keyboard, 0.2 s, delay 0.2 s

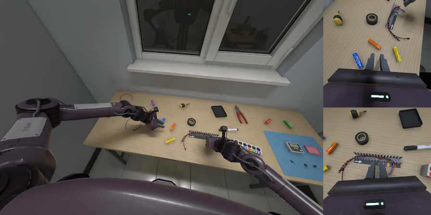R 295 637 283, -2 75 66, 100 0 3, 11. L 5 633 369, 68 73 8, 11 1 -99, 16. Camera 710, 0 77 63, 100 0 0

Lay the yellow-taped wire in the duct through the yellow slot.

R> a44 f1 w7 q8 z5 L> a45 w12 i1 q5
